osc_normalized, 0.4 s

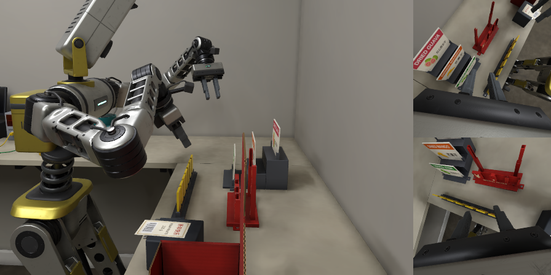R 355 -57 1085, 36 42 -83, 49 -85 -21, 50. L 426 277 1167, 23 -50 -83, -95 -31 -7, 28. Base. Camera 487 -1107 1331, -6 97 -22, 100 6 0

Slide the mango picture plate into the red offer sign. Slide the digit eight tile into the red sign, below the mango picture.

[-0.022, 0.000, -0.205, -0.182, 0.009, -0.418, 0.08, 0.458, -0.005, -0.283, 0.072, 0.087, -0.314, 0.50, 0.000, 0.000, 0.000]
